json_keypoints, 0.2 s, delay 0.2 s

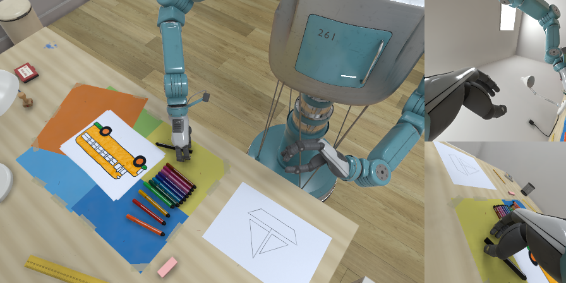R 412 -339 16, -3 9 -100, 96 29 0, 28, tips 16 25 124, 22 68 125, 4 70 125. L 446 -28 214, 54 -81 -22, 16 35 -92, 34, tips 15 -22 124, 21 -71 125, 4 -71 125. Camera 850 -40 875, -49 -23 -84, -40 92 -2
{"right": {"points": [415.2, -349.9, 135.1, 388.8, -345.9, 15.6, 435.2, -331.9, 15.6], "thumb": [16.0, 25.5, 124.5], "index": [21.7, 67.9, 125.3], "middle": [4.0, 69.8, 124.7]}, "left": {"points": [381.2, 69.8, 239.7, 450.6, -18.1, 188.8, 442.1, -37.0, 238.6], "thumb": [14.7, -22.4, 124.0], "index": [20.9, -71.5, 125.4], "middle": [3.7, -71.0, 124.8]}}

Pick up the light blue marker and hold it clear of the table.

{"right": {"points": [421.6, -355.1, 169.7, 401.3, -350.4, 49.4, 444.7, -340.2, 50.8], "thumb": [14.9, 27.4, 124.4], "index": [20.7, 65.9, 125.3], "middle": [3.7, 67.1, 125.5]}, "left": {"points": [381.5, 69.6, 239.7, 450.8, -18.2, 188.5, 442.5, -37.3, 238.5], "thumb": [14.8, -22.1, 124.1], "index": [20.7, -71.1, 125.3]}}
